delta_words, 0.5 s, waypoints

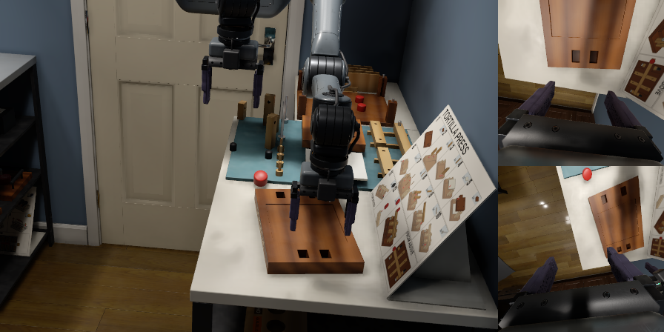R -12 452 1216, 0 100 0, 99 0 -10, 94. L 173 625 1012, 0 100 0, 100 0 -7, 94. Base. Camera 759, 2 45 89, 100 -5 0

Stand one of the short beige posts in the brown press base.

R down 37 away 80 cw 31 close 46 L right 0
